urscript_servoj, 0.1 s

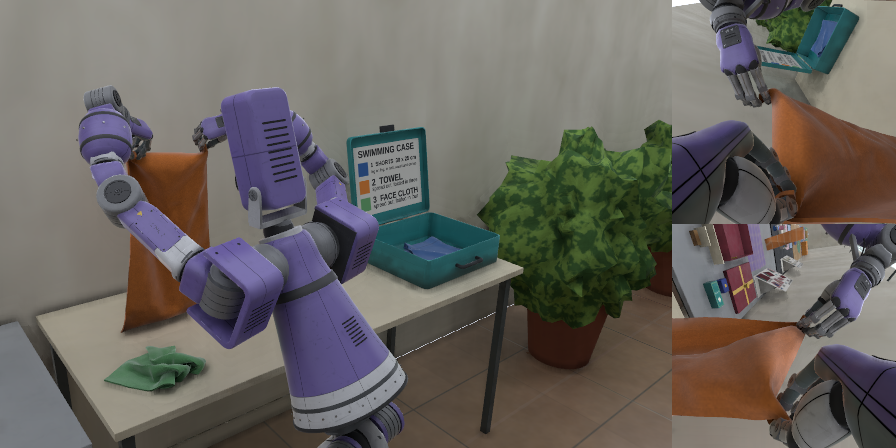R joints 132 54 -55 94 87 -77 -44, 567 -231 546, 75 -19 -64, 30 95 7, 0, tips 18 44 122, 23 57 126, 3 56 125, -12 51 121. L joints 139 9 -56 42 99 -84 -68, 621 -19 547, 56 -13 -82, 17 98 -5, 2, tips 16 -43 122, 21 -60 125, 4 -60 125, -13 -54 122. Torso joints 427. Base. Camera -730 958 922, 53 -78 -33, -82 -57 3
servoj([2.3053, 0.9380, -0.9535, 1.6478, 1.5262, -1.3401, -0.7662]) # right
rq_move(255) # right
set_thumb([0.018, 0.044, 0.122]) # right
set_index([0.023, 0.057, 0.126]) # right
set_middle([0.003, 0.056, 0.125]) # right
set_ring([-0.012, 0.051, 0.121]) # right
servoj([2.4248, 0.1502, -0.9699, 0.7359, 1.7257, -1.4735, -1.1865]) # left
rq_move(250) # left
set_thumb([0.016, -0.043, 0.122]) # left
set_index([0.021, -0.060, 0.125]) # left
set_middle([0.004, -0.060, 0.125]) # left
set_ring([-0.013, -0.054, 0.122]) # left
set_torso([0.427])
set_base([0.000, 0.000, 0.0000])

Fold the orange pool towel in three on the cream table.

servoj([2.3249, 0.8856, -0.9537, 1.6282, 1.5379, -1.3371, -0.7815]) # right
set_thumb([0.019, 0.069, 0.109]) # right
set_index([0.020, 0.038, 0.117]) # right
set_middle([0.004, 0.046, 0.120]) # right
servoj([2.4236, 0.2361, -0.9606, 0.8550, 1.7159, -1.4912, -1.0928]) # left
rq_move(255) # left
set_thumb([0.019, -0.067, 0.110]) # left
set_index([0.020, -0.042, 0.118]) # left
set_middle([0.004, -0.051, 0.121]) # left
set_base([0.000, 0.000, -0.0001])
